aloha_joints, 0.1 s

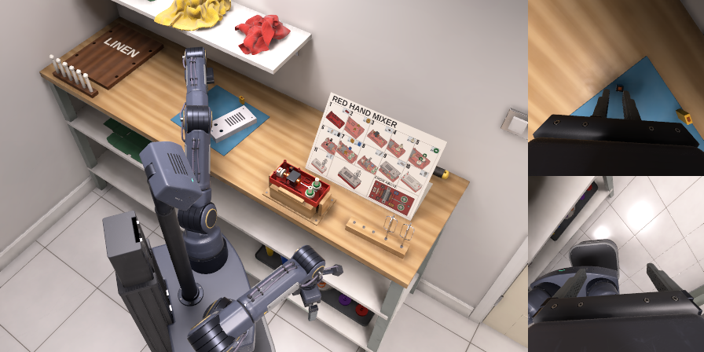R joints -41 -12 -21 108 -23 91 22, 296 -241 67, 0 0 -100, -1 -100 0, 110. L joints 47 20 -37 51 8 78 1, 212 750 56, 5 24 -97, 98 -19 0, 23. Torso joints 298. Base. Camera 17 -838 1484, 17 60 -79, 95 -30 -2
[0.826, 0.344, -0.638, 0.895, 0.141, 1.364, 0.018, 0.21, -0.717, -0.215, -0.361, 1.877, -0.398, 1.595, 0.392, 1.00, 0.298, 0.000, 0.000, 0.000]

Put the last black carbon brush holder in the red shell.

[0.855, 0.382, -0.628, 0.833, 0.164, 1.417, 0.004, 0.21, -0.717, -0.215, -0.361, 1.877, -0.398, 1.595, 0.392, 1.00, 0.298, 0.000, 0.000, 0.000]
